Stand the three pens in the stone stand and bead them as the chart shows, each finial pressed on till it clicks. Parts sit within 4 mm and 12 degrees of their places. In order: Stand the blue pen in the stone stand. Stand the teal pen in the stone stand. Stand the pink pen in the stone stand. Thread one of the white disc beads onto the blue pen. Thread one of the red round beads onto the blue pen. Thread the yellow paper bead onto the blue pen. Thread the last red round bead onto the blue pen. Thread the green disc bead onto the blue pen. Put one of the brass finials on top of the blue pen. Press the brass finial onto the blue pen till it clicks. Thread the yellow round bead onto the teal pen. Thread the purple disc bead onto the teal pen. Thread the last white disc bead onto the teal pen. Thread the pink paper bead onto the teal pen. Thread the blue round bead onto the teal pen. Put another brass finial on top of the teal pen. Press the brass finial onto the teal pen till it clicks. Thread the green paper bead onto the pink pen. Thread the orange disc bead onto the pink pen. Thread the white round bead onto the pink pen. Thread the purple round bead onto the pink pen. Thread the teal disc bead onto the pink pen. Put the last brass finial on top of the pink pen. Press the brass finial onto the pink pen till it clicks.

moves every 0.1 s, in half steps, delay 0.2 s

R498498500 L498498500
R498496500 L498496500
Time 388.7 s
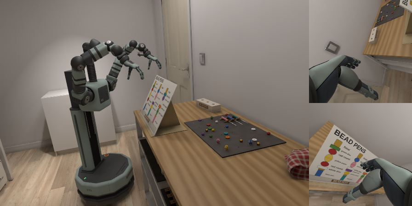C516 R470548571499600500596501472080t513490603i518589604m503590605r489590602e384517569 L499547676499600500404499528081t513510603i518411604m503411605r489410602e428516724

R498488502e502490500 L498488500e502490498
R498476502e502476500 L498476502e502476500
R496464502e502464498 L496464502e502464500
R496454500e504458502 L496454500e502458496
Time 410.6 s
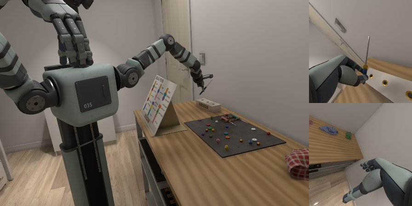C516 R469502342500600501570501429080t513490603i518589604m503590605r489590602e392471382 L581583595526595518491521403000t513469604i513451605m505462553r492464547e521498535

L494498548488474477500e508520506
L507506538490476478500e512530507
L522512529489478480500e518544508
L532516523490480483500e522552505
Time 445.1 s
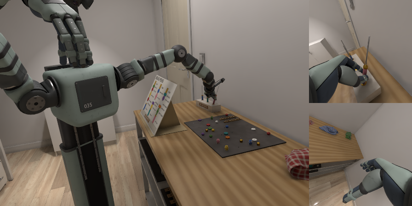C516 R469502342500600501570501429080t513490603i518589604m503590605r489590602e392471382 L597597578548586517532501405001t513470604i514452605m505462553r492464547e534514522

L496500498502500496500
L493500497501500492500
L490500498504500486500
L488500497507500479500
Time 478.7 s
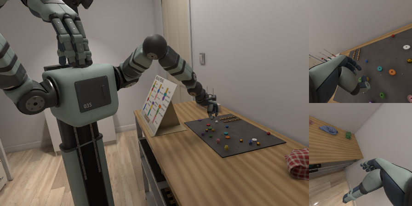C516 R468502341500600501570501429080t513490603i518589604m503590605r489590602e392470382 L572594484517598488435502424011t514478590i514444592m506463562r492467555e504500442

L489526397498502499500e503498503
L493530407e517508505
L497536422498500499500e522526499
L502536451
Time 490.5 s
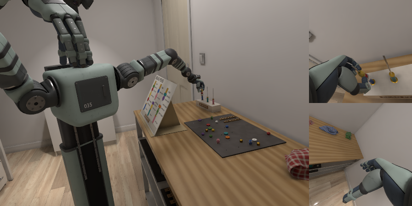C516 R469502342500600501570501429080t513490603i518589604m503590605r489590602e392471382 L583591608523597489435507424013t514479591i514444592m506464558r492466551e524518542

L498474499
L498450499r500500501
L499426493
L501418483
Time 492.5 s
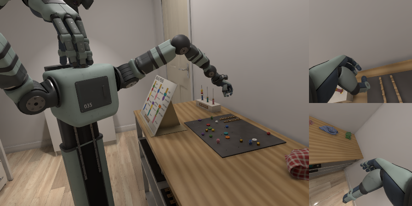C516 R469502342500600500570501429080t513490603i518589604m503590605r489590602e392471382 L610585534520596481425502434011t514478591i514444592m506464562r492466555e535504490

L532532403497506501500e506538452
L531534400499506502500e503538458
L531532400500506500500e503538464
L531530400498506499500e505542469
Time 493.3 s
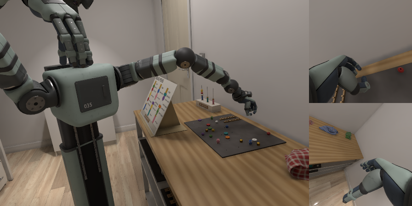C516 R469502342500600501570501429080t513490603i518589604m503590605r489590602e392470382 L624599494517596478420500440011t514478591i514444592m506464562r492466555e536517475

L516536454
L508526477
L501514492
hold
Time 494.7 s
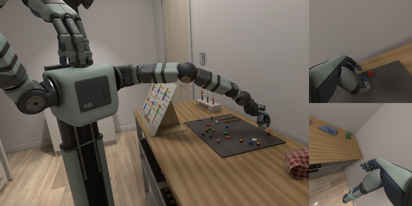C516 R469502342500600501570501429080t513490603i518589604m503590605r489590602e392470382 L631609477516596476418500443011t514478591i514444592m506464562r492466555e537532474

L506520485
L504518491
L501516492
L500514496
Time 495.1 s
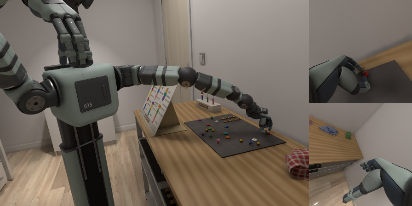C516 R469502342500600501570501429080t513490603i518589604m503590605r489590602e392470382 L633613474516596476418500443011t514478591i514444592m506464562r492466555e538537476

L496506498
hold
hold
hold
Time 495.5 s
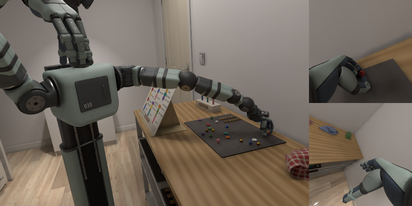C516 R469502342500600501570501429080t513490603i518589604m503590605r489590602e392470382 L633615474516596476418500443011t514478591i514444592m506464562r492466555e538542477

Lt500498500i500502500
Lt500495500i501506500
hold
Li501506500
Lt500501499i500502499
L496498500t500499498i500503497m500500499r500500499
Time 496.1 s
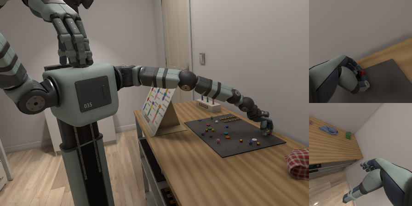C516 R469502342500600501570501429080t513490603i518589604m503590605r489590602e392470382 L634615474516596476418500443006t514474591i515448592m506464562r492466555e538542477

Lt501497498i501503497m500500497r500500497
Lt501496498i501504498
Lm500500497
Lm500500497r500500498
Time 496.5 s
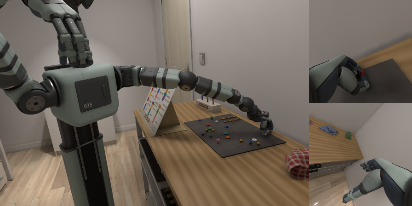C516 R469502342500600501570501429080t513490603i518589604m503590605r489590602e392470382 L634616473516596476418500443005t515474590i515450591m506464559r492466553e538542477

Lt500497499r500500498
L496496500m500500497r500500498
L496490500
L498480499t500496499m500499498r500499498
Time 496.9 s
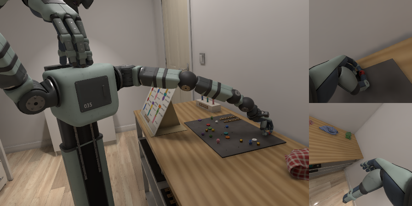C516 R469502342500600501570501429080t513490603i518589604m503590605r489590602e392470382 L633616474516596476418500443005t515474590i515450591m506463557r492466551e538542477

L497462501
L491448509
L482442536500498500500
L471444566500496500500i500504499r499499499
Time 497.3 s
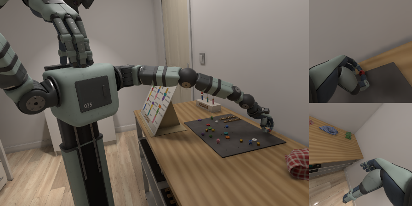C516 R469502342499600501570501429080t513490603i518589604m503590605r489590602e392470382 L634610474516596476418500443005t515474590i515450591m506463554r492465549e538538476

L464452587500494500500
L462458595500494500500e493442510
L462462597500494500500
L462464597500494500500
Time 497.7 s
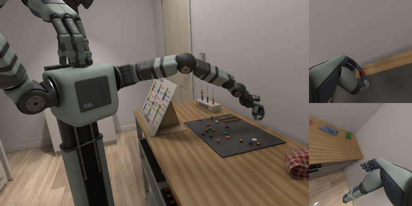C516 R468502342500600501570501429080t513490603i518589604m503590605r489590602e392470382 L627599491517596476420500440005t515474590i515450592m506462554r491464548e537519476

L461466599502494501500
L461466599502496501500
L462464597500496500500
L461462599500494500500
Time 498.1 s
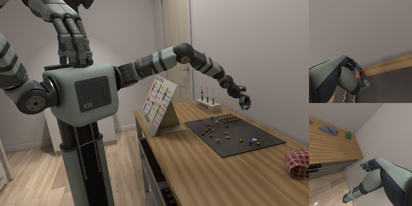C516 R469502342499600501570501429080t513490603i518589604m503590605r489590602e392470382 L619592512518596477422500437005t515474590i515450592m506462554r491464548e536509483

L461464599500494500500e496476540
L460464596500494500500
L462464597501494498500
L462464597501494498500
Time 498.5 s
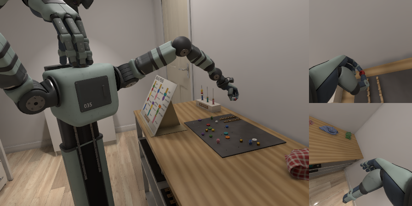C516 R469502342500600501570501429080t513490603i518589604m503590605r489590602e392470382 L611586531519596478424500435005t515474590i515450592m506462554r491464548e535504490

L462464597500494500500
L459466598
L459470598500496500500
L461474599500494500500
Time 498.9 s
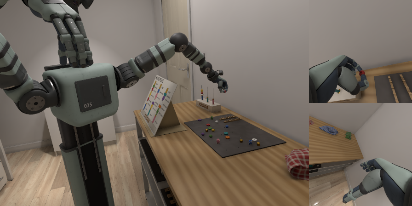C516 R469502342500600501570501429080t513490603i518589604m503590605r489590602e392470382 L604579552520596479427500431005t515474590i515450592m506462554r491464548e533499501

L461480599500494500500
L457484601501494498500
L457490601503494499500
L459494602500494500500
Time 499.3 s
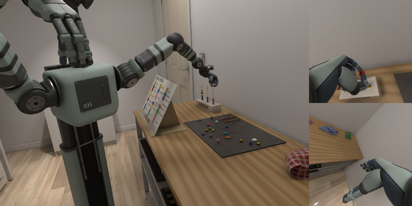C516 R469502342500600501570501429080t513490603i518589604m503590605r489590602e392470382 L595574573521596479430500429005t515474590i515450592m506462554r491464548e530498515

L459496602500494500500
L457496601501494498500
L461496592501496498500e474546569
L466500577500496500500e478554560
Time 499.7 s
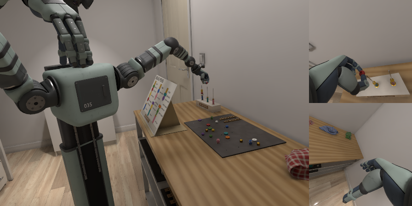C516 R469502342500600501570501429080t513490603i518589604m503590605r489590602e392470382 L587574595521596480433500426005t515474590i515450592m506462554r491464548e526503531

L478510549e486550542
L487516525e493536525
L493510510e498520510
L497502503
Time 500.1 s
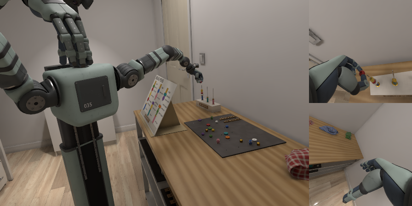C516 R468502342500600501570501429080t513490603i518589604m503590605r489590602e392471382 L581575610522596481435500424005t515474590i515450592m506462554r491464548e521513544

hold
hold
L502498495502500496500
L508504486505500493500
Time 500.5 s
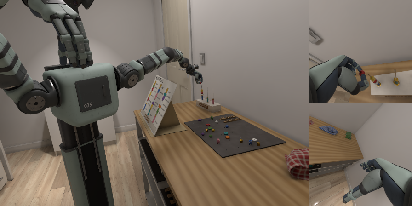C516 R469502342500600501570501429080t513490603i518589604m503590605r489590602e392471382 L581576610522596481435500424005t515474590i515450592m506462554r491464548e521515545

L506508487
L501510492
L498508499
L497508501
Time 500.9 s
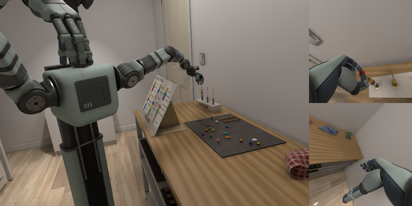C516 R469502342499600501570501429080t513490603i518589604m503590605r489590602e392471382 L583578609525596484435504424005t515474590i515450592m506462554r491464548e523514542

L497516501
L497524501
L497528501
L497526501501500498500
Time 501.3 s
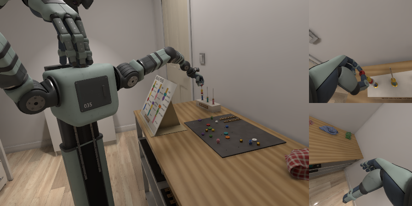C516 R468502342500600500570501429080t513490603i518589604m503590605r489590602e392470382 L583581609525595483435504424005t515474590i515450592m506462554r491464548e523515542

L497516501
hold
L498498499
hold
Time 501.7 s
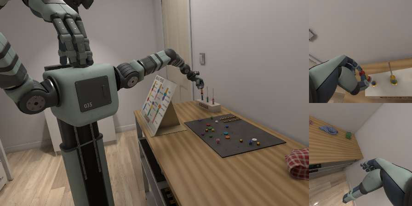C516 R469502342499600501570501429080t513490603i518589604m503590605r489590602e392471382 L583586609525595484435504424005t515474590i515450592m506462554r491464548e523518543

Lt500498499
Lt500499500i500501500
Lt500501500i500499500
hold
Lt500501500i500499500
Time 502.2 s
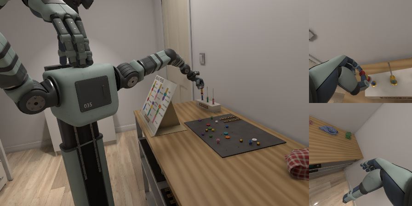C516 R469502342500600501570501429080t513490603i518589604m503590605r489590602e392471382 L583586609525595484435504424006t515475590i515450592m506462554r491464548e523518543

Lt500501500i500499500
Lt500504500i500497499
Lt499506500i499493499m500501502r500501502
Lm500501505r500501504
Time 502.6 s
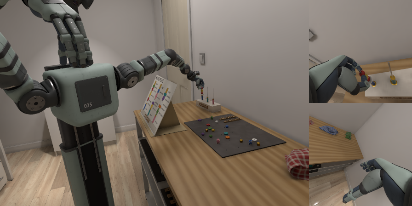C516 R469502342500600501570501429080t513490603i518589604m503590605r489590602e392471382 L583586609525595484435504424008t515476590i515448592m506462554r491464548e523518543

Lt499501500m500501506r501501505
Lt500499500m500500505r501501505
hold
L496494498m500500502r500500502
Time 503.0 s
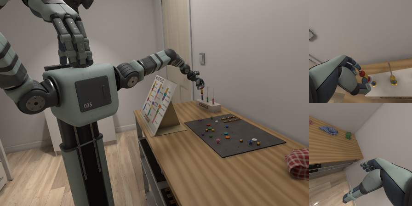C516 R469502342500600501570501429080t513490603i518589604m503590605r489590602e392471382 L583586609525595484435504424016t514481590i514441591m506464560r492466552e523518543

L496474498
L495452496
L493444475502504501500
L491446450505508504500
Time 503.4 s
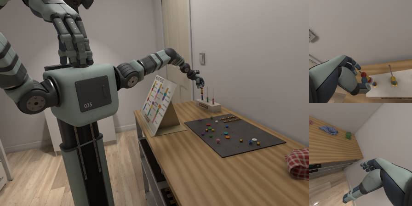C516 R469502342499600500570501429080t513490603i518589604m503590605r489590602e392471382 L583583609525595484435504424015t514480590i514441591m506464562r492466555e523517543

L489466421508512506500
L488488398510516507500
L486500389509518509500
L486502389509518509500
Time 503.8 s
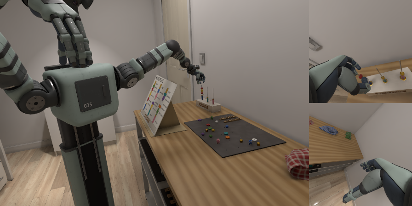C516 R468502342500600500570501429080t513490603i518589604m503590605r489590602e392471382 L581574596521597487430506429015t514480590i514441591m506464562r492466555e527506532

L485508391509518509500e520486400
L487514391509520509500
L490524393509520509500
L492530396510518507500
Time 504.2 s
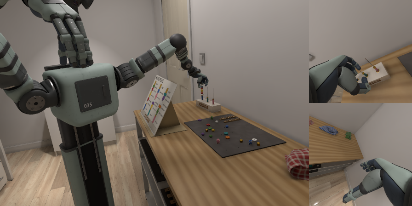C516 R469502342500600500570501429080t513490603i518589604m503590605r489590602e392470382 L578576569513599493419506442015t514480590i514441591m506464562r492466555e533500504

L493538398510518507500
L494544399509518509500
L494546399509518509500
L494546401509520509500e490534410
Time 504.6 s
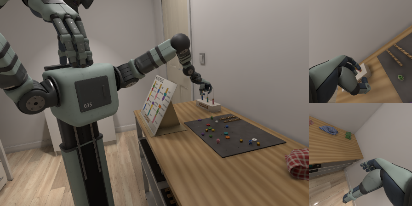C516 R469502342500600501570501429080t513490603i518589604m503590605r489590602e392470382 L577583550508600498412506452015t514480590i514441591m506464562r492466555e534501490

L490546399511520509500
L487546400511520509500
L481542400510518507500
L473542403508516506500
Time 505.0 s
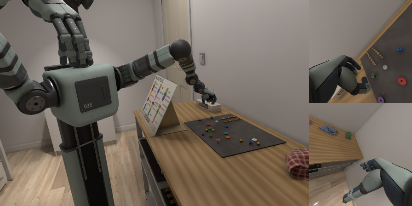C516 R469502342499600500570501429080t513490603i518589604m503590605r489590602e392471382 L576593528501600506406503466015t514480590i514441591m506464562r492466555e531507470

L470542415508514506500
L473544433507512505500
L483540460503508503500e479538462
L491532485
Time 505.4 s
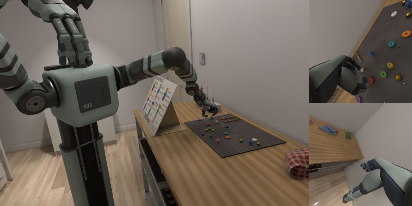C516 R468502341500600501570501429080t513490603i518589604m503590605r489590602e392470382 L571602509498599513403501478015t514480590i514441591m506464562r492466555e523514452

L497518497
L497506501
hold
hold
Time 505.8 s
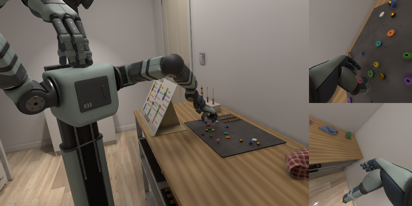C516 R469502342500600501570501429080t513490603i518589604m503590605r489590602e392470382 L570608505497599514402500480015t514480590i514441591m506464562r492466555e520520447

hold
hold
L501498503
L501500503
hold
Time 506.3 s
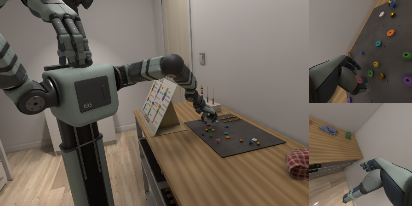C516 R468502342500600501570501429080t513490603i518589604m503590605r489590602e392470382 L569608505497599514402500480015t514480590i514441591m506464562r492466555e520520447

hold
hold
L499512497
L501524494
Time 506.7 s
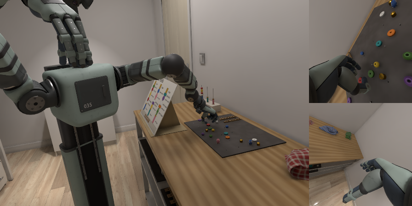C516 R468502342500600501570501429080t513490603i518589604m503590605r489590602e392470382 L570608505497599514402500480015t514480590i514441591m506464562r492466555e521520447

L501528494
L499526497
L498522499
L499516502500500500500
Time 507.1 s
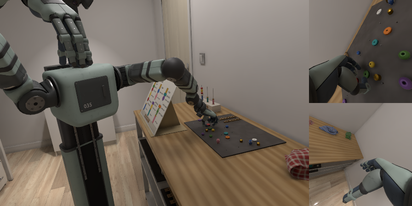C516 R469502342500600501570501429080t513490603i518589604m503590605r489590602e392470382 L570614504497599514402500480015t514480590i514441591m506464562r492466555e521524447

L499508502
hold
hold
hold
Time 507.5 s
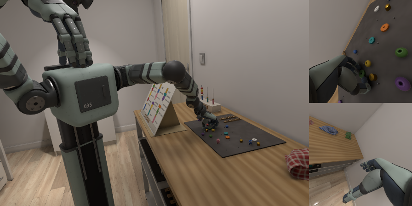C516 R468502342500600501570501429080t513490603i518589604m503590605r489590602e392470382 L570616504497599514402500480015t514480590i514441591m506464562r492466555e521526447

Lt500497500i500503500
Lt500495500i500505500
hold
Li500505500
Lt500503500i500501500
Lt500500499i500502499m500500499r500500499
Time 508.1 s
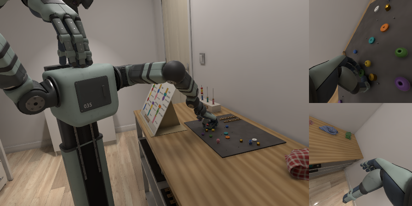C516 R468502342500600501570501429080t513490603i518589604m503590605r489590602e392470382 L570616504497599514402500480009t514476591i514445592m506464562r492466555e521526447

Lt501498498i501503498m500500497r500500497
hold
Lt500497499i500504499m500500497
Li500504499m500500497r500500498
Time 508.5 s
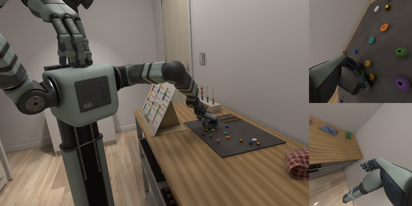C516 R468502342500600501570501429080t513490603i518589604m503590605r489590602e392470382 L570616504497599514402500480009t514477590i515447591m506464561r492466554e521526447

Lr500500498
Lt500497500i501505499m500500497r500500498
Li501505498r500500498
L497494501
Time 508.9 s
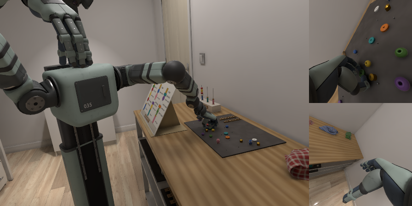C516 R468502342500600501570501429080t513490603i518589604m503590605r489590602e392470382 L570616504497599514402500480008t515476590i515447591m506464557r492466551e521526447

L497488501t500497499m500499499r500499499
L499474502
L500458504
L501444522500496500500e500462509
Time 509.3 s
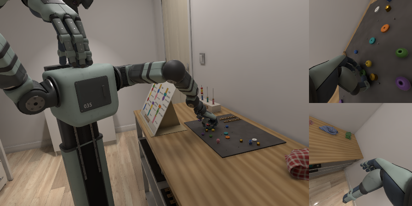C516 R468502342500600501570501429080t513490603i518589604m503590605r489590602e392470382 L570615504497599514402500480008t515476591i515448591m506463555r492466549e521525447

L503436552500490500500t500496498r500499499e513460525
L505436577500486500500
L508444591500484500500
L509448598500482500500
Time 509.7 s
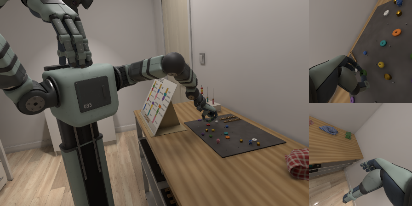C516 R468502341500600501570501429080t513490603i518589604m503590605r489590602e392470382 L571604509497599514403500476008t515476591i515448591m506463554r492465549e522517450

L511448599500482500500
L509448598500482500500
L507448597500482500500
L506448599501482498500e519484565
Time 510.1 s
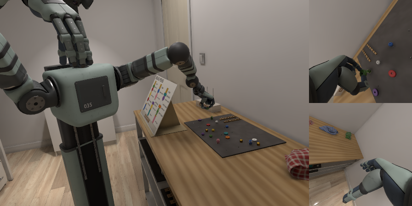C516 R469502342500600501570501429080t513490603i518589604m503590605r489590602e392470382 L573592532494599513407499463008t515476590i515448591m506463554r492464548e530507468

L506450599501482498500
L506452599502482501500
L508456600502482501500
L507462602501482498500
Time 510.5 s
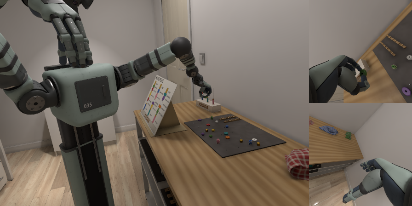C516 R469502342500600501570501429080t513490603i518589604m503590605r489590602e392470382 L575583550493599512412500452008t515476590i515448591m506463554r492464548e533504479

L508470604501482498500
L507480608500482500500
L506488610500482500500
L506494610501482498500
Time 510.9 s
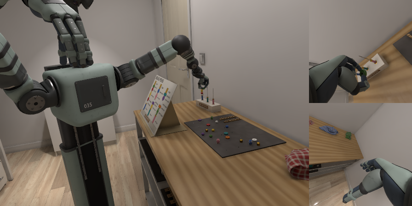C516 R469502342500600501570501429080t513490603i518589604m503590605r489590602e392470382 L577575575491599511421500439008t515476590i515448591m506463554r492464548e535503501

L507496608501482498500
L507496602501484498500
L506498590501486498500
L503504567503490499500
